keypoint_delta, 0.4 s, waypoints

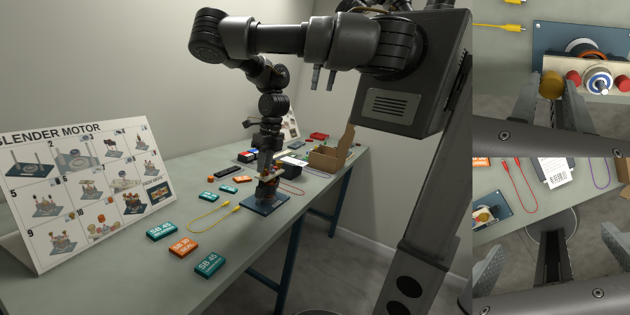R 343 31 1051, 0 100 0, 73 0 69, 110. L 126 299 797, 0 100 0, 70 0 72, 27. Base. Camera 447, 4 32 95, 99 -11 0

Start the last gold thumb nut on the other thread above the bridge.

R500500500 L500500501489500520511500480 B500500500
